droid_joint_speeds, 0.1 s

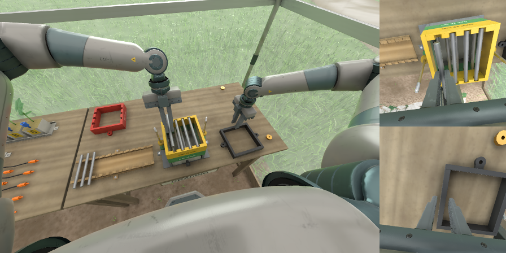R joints 97 65 -123 119 -102 65 -37, 478 -386 57, 0 -1 -100, -100 -5 0, 28. L joints 103 14 -106 107 -61 76 -96, 434 -11 211, -35 0 -94, 0 -100 0, 11. Torso joints 764. Base. Camera 126 -20 657, 55 -14 -82, -25 -97 0

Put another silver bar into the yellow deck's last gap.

[0.00, 0.00, 0.00, 0.00, 0.00, 0.00, 0.00, 0.78, -0.12, 0.00, -0.08, 0.01, -0.14, -0.09, 0.01, 1.00, 0.000, 0.000, 0.000, 0.00]
